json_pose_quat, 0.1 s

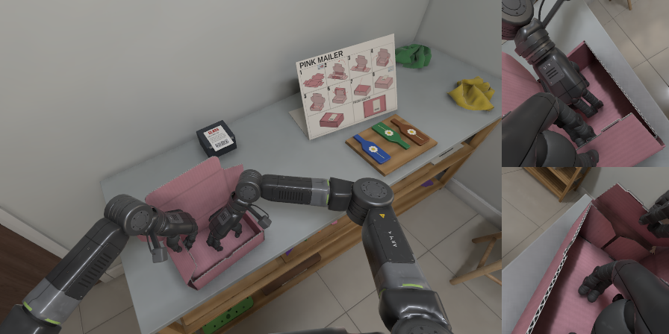R 525 -70 767, 1 0 -100, -2 100 0, 48, tips 15 16 125, 24 79 125, 6 78 125, -10 40 66, -22 39 60. L 525 49 876, -3 26 -97, -10 96 26, 3, tips 15 -35 124, 23 -53 126, 6 -53 125, -10 -41 57, -22 -42 51. Base. Camera 164 -11 1561, 56 -26 -78, -50 -86 -8
{"right": {"position": [0.525, -0.070, 0.767], "rotation": [0.005, -0.012, 1.000, 0.000], "gripper": 0.048, "thumb": [0.015, 0.016, 0.125], "index": [0.024, 0.079, 0.125], "middle": [0.006, 0.078, 0.125], "ring": [-0.010, 0.040, 0.066], "little": [-0.022, 0.039, 0.060]}, "left": {"position": [0.525, 0.049, 0.876], "rotation": [0.006, 0.054, -0.990, -0.131], "gripper": 0.003, "thumb": [0.015, -0.035, 0.124], "index": [0.023, -0.053, 0.126], "middle": [0.006, -0.053, 0.125], "ring": [-0.010, -0.041, 0.057], "little": [-0.022, -0.042, 0.051]}, "base": [0.000, 0.000, 0.000]}

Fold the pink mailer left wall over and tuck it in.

{"right": {"position": [0.524, -0.071, 0.757], "rotation": [0.002, -0.014, 1.000, 0.001], "gripper": 0.046, "thumb": [0.014, 0.018, 0.124], "index": [0.024, 0.082, 0.126], "middle": [0.006, 0.077, 0.125], "little": [-0.021, 0.039, 0.059]}, "left": {"position": [0.524, 0.061, 0.897], "rotation": [0.000, 0.054, -0.997, -0.050], "gripper": 0.009, "thumb": [0.015, -0.030, 0.124], "index": [0.023, -0.061, 0.126], "middle": [0.006, -0.061, 0.125], "little": [-0.021, -0.041, 0.053]}}
